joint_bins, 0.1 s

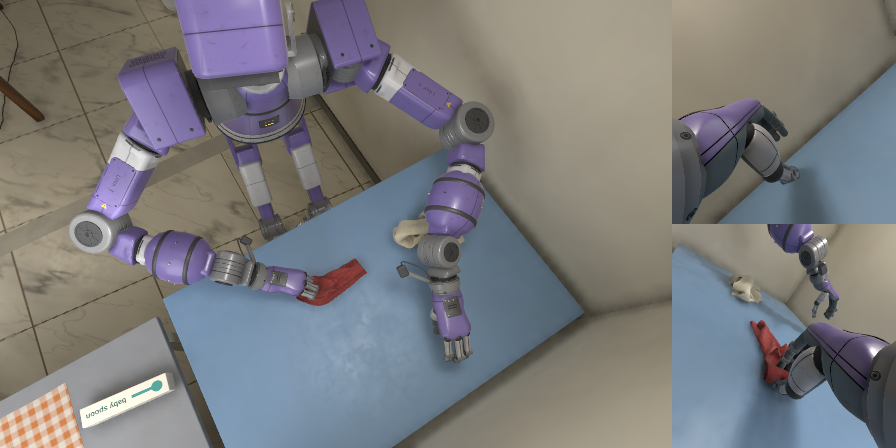R joints 61 55 -64 117 57 -25 -6, 431 -57 802, 18 30 -94, 47 81 35, 17, tips 15 29 124, 21 59 126, 4 63 125, -12 65 121. L joints 94 47 -80 90 18 -37 66, 689 188 893, 43 -7 -90, -89 14 -44, 53, tips 15 -13 124, 21 -80 125, 4 -80 125, -13 -81 122. Torso joints 404. Base. Camera 650 -65 1785, -33 14 -93, 37 93 1

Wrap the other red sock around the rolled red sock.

128 127 128 128 128 127 128 24 128 129 128 128 127 128 128 127 128 128 127 128 128 128 128 128 128 128 128 139 128 128 128 128 128 128 128 128 128 128 128 128 128 128 128 128
